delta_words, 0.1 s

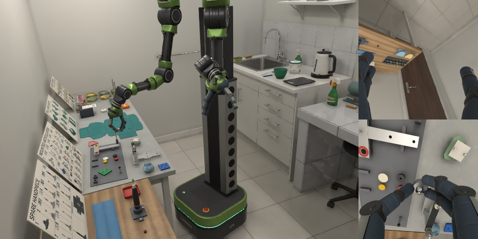R -435 743 1622, 0 100 0, 85 0 52, 12, tips 0 -15 145, 12 14 146, -12 15 146. L 138 475 1174, -6 79 -61, 82 -31 -48, 126, tips 0 75 145, 12 -74 147, -12 -74 147. Base. Camera 1705, -3 40 92, 100 8 0

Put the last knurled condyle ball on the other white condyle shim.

R right 33 up 1 near 22 ccw 4 close 12t500507497i500494498m500492497 L right 0i500500500m500500500 B500500500
